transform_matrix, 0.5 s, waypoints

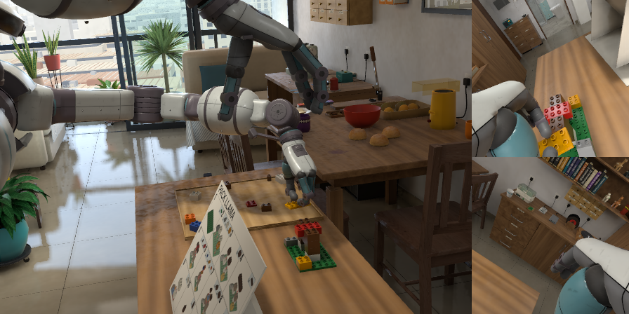R 602 -348 503, 0 0 -100, 100 0 0, 119, tips 21 -14 152, 30 130 154, 6 130 155. L 796 139 114, -3 -2 -100, -23 97 -1, 7, tips 24 -37 134, 27 -74 136, 9 -55 79. Base. Camera 391 -1149 684, 17 94 -30, 98 -21 -7
right matrix: 0.000 1.000 -0.003 0.602 1.000 0.000 -0.002 -0.348 -0.002 -0.003 -1.000 0.503; gripper: 0.119; thumb: 0.021 -0.014 0.152; index: 0.030 0.130 0.154; middle: 0.006 0.130 0.155
left matrix: -0.973 -0.228 -0.034 0.796 -0.228 0.973 -0.021 0.139 0.038 -0.013 -0.999 0.114; gripper: 0.007; thumb: 0.024 -0.037 0.134; index: 0.027 -0.074 0.136; middle: 0.009 -0.055 0.079
base: 0.000 0.000 0.000

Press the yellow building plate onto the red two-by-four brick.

right matrix: 0.000 1.000 -0.002 0.602 1.000 0.000 -0.001 -0.348 -0.001 -0.002 -1.000 0.504
left matrix: -0.999 0.007 -0.047 0.793 0.008 1.000 -0.022 0.058 0.047 -0.022 -0.999 0.107; gripper: 0.000; thumb: 0.025 -0.045 0.131; index: 0.028 -0.066 0.132
